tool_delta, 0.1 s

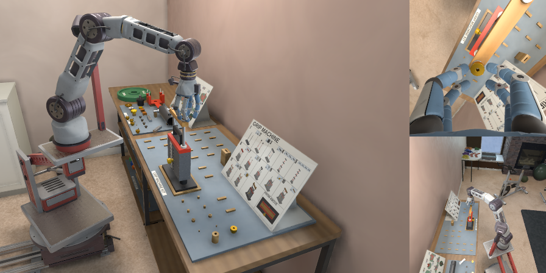R -52 441 1071, 0 100 0, 54 0 84, 31, tips 18 -23 146, 18 24 147, -18 23 147, -18 -23 146. Base. Camera 798, 2 44 90, 100 -4 0

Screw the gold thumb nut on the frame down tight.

R502509500500500440500t500500500i500500500m500500500r500500500 B500500500
